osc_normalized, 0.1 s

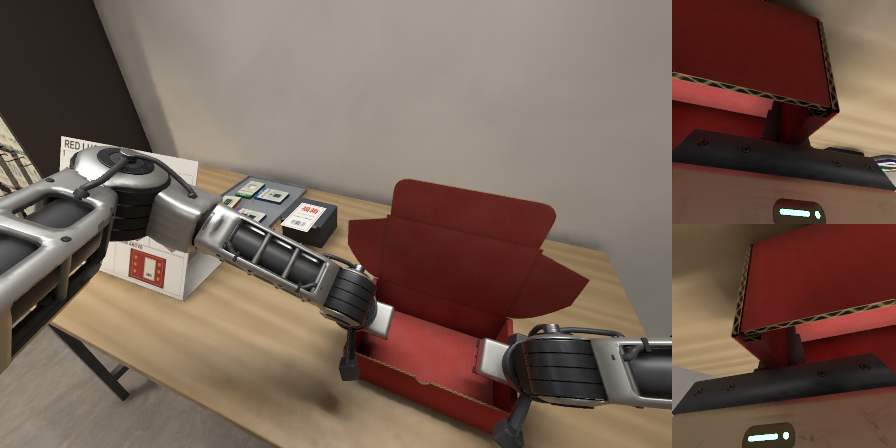R 428 -178 28, 46 -7 -88, 14 99 0, 9. L 463 59 27, 46 -6 -88, 13 99 0, 9. Base. Camera 124 23 508, 78 21 -59, 26 -97 0

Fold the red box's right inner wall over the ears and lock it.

[0.000, -0.025, 0.001, 0.000, 0.000, 0.000, 0.86, -0.009, -0.028, 0.002, 0.004, 0.011, 0.013, 0.86, 0.000, 0.000, 0.000]
